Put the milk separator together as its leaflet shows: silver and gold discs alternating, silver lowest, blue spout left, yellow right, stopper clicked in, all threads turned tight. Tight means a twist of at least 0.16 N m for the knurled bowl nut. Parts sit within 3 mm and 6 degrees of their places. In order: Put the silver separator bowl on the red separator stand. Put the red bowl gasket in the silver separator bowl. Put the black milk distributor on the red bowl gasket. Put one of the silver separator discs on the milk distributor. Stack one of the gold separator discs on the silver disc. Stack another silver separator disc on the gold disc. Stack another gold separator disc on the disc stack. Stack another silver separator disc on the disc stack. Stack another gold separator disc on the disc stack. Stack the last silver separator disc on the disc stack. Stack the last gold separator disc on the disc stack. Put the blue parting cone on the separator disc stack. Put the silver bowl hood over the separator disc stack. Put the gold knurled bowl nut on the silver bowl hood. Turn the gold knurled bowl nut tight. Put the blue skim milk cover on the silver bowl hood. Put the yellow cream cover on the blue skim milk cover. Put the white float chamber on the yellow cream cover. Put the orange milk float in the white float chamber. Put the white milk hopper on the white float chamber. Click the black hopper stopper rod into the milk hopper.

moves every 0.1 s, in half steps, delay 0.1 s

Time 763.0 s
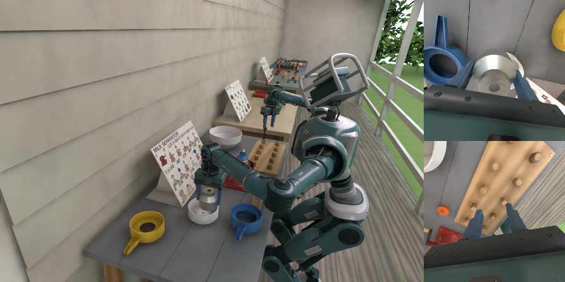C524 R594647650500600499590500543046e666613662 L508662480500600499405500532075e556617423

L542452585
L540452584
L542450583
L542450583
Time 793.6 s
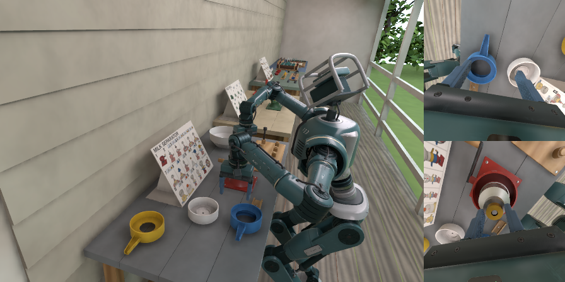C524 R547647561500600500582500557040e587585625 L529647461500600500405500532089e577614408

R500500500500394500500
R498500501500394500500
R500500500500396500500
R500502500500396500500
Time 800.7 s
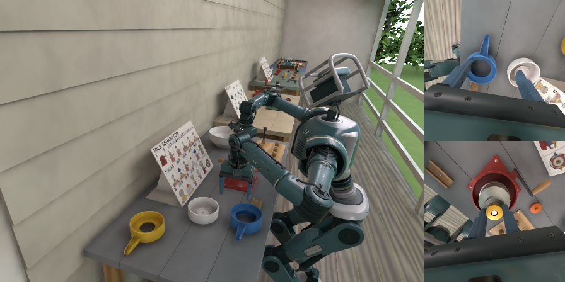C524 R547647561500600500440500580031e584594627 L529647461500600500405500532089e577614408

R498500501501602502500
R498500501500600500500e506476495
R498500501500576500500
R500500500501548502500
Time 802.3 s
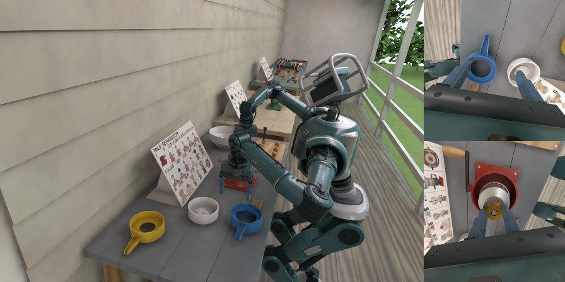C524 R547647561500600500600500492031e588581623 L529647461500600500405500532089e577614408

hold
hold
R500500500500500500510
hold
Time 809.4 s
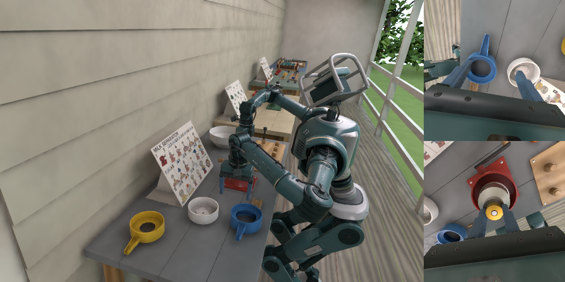C524 R547647561500600499573500568031e586588626 L529647461500600500405500532089e577614408

R500500500501604502500e508472491
R500500500501606502500
R498500501500598500500
R498500501500562500500
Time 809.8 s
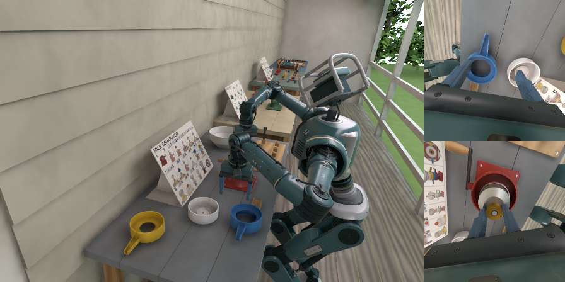C524 R547648561500600500600500498031e588582624 L529647461500600500405500532089e577614408

hold
hold
hold
R500498500500500500510
R500498500500500500509
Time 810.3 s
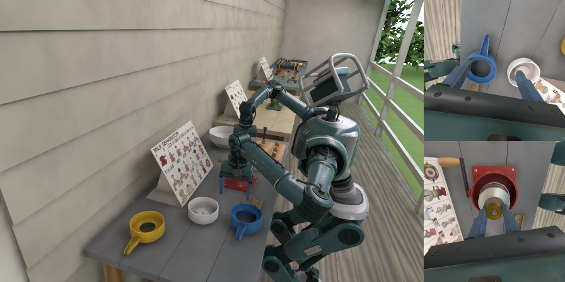C524 R547648561500600500599500488031e588582623 L529647461500600500405500532089e577614408

hold
R500500500
R500502500500476500500
R500502500500434500500
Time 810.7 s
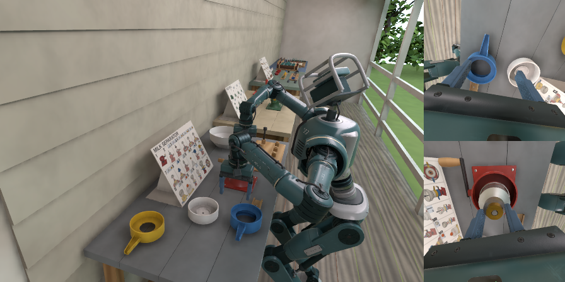C524 R547647561500600500600500491040e588582624 L529647461500600500405500532089e577614408

R500500500500404500500
R500500500500396500500
R500500500500396500500
R500500500500394500500
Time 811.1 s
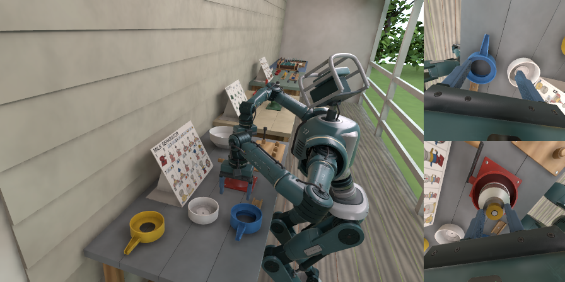C524 R547647561500600500582500557040e586588625 L529647461500600500405500532089e577614408

R500500500500394500500
R500502500500396500500e495514504
R500500500500396500500
R500500500500394500500
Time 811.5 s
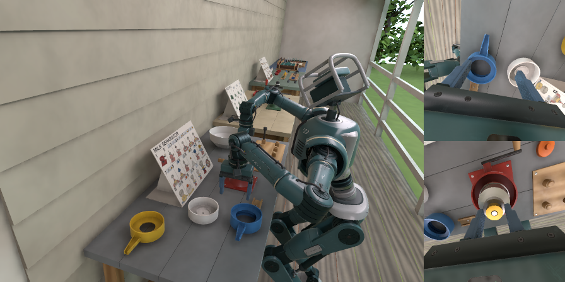C524 R547647561500600500517500599040e585591626 L529647461500600500405500532089e577614408

R500500500500394500500
R500500500500396500500
R500500500500396500500
R500502500500394500500
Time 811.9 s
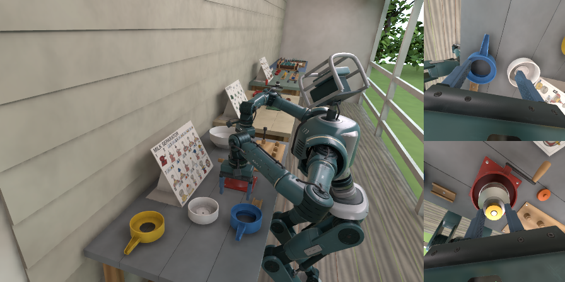C524 R547647561500600499433500574040e584596627 L529647461500600500405500532089e577614408

R500500500502394499500
R500500500502396499500
R500500500500396500500
R500500500500394500500e498510501
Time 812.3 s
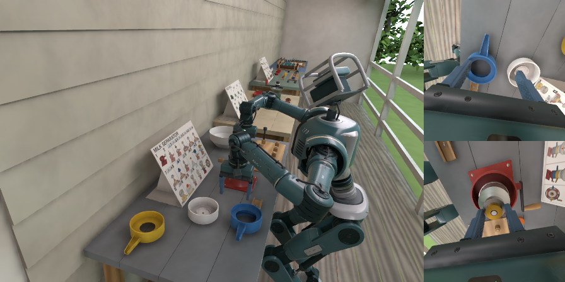C524 R547647561500600500401500514040e583600627 L529647461500600500405500532089e577614408

R500500500500394500500
R500500500500396500500
R500500500502396499500
R500500500502396499500
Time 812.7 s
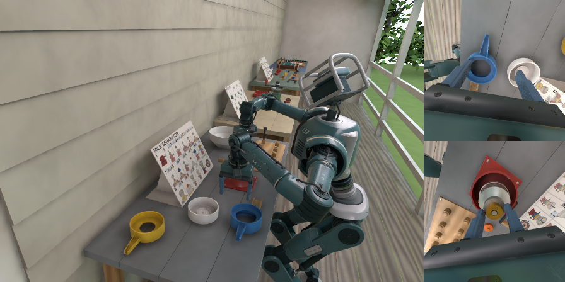C524 R547647561499600500421499439040e582602627 L529647461500600500405500532089e577614408

R499500498500394500500
R500502500499394498500
R500502500502396499500
R500500500502396499500e499502498
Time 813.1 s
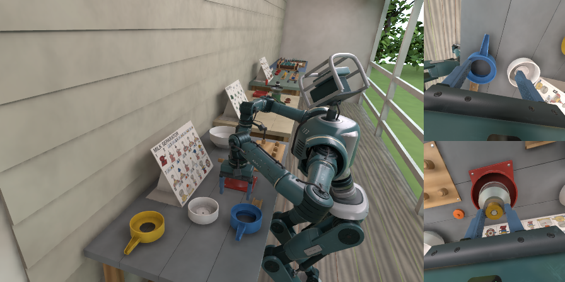C524 R547648561500600500489500401040e581605627 L529647461500600500405500532089e577614408

R502500499500394500500
R500500500500394500500
R500500500500420500500
R500500500500462500500
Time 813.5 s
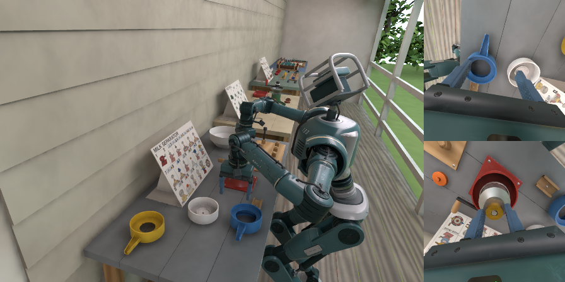C524 R547648561500600500561500421040e581606627 L529647461500600500405500532089e577614408

hold
hold
R500500500500500500484
hold
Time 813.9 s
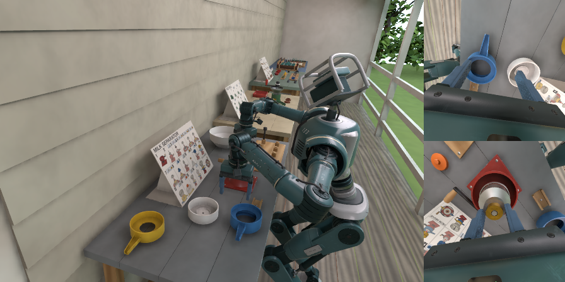C524 R547648561500600500569500427040e581607627 L529647461500600500405500532089e577614408

hold
hold
hold
R500500500500502500492
hold
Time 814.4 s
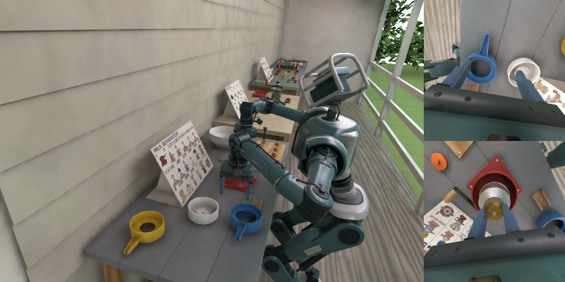C524 R547648561500600500568500427031e581607627 L529647461500600500405500532089e577614408

hold
R500500500500544500500
R500500500500588500500
R500500500500604500500
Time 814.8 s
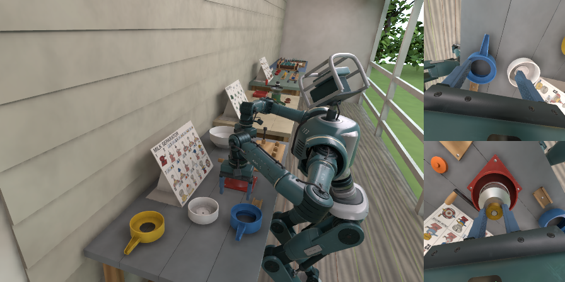C524 R547648561500600500550500413031e581606627 L529647461500600500405500532089e577614408

R498500501500604500500
R500500500500604500500
R500500500500606500500
R500500500500606500500e504482502
